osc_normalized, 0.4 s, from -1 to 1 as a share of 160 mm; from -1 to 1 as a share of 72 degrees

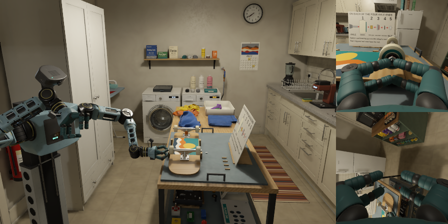R 540 -228 392, 79 0 -61, -57 -36 -74, 30, tips 19 -23 109, 19 23 109, -19 23 109, -19 -23 109. L 622 362 89, 92 38 0, 38 -92 3, 3, tips 19 10 108, 19 -9 109, -19 -6 107, -19 5 107. Base. Camera 1278 -896 738, -45 85 -26, 89 46 -1

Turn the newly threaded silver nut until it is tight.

[0.000, -0.002, 0.000, 0.000, 0.000, 0.000, 0.46, 0.000, 0.000, 0.000, 0.000, 0.000, 0.000, 0.000, 0.000, 0.000, 0.000, 0.000, 0.000, 0.000, 0.000, 0.000, 0.000, 0.000, 0.000, 1.00, 0.000, 0.000, 0.000, 0.000, 0.000, 0.000, 0.000, 0.000, 0.000, 0.000, 0.000, 0.000, 0.000, 0.000, 0.000]
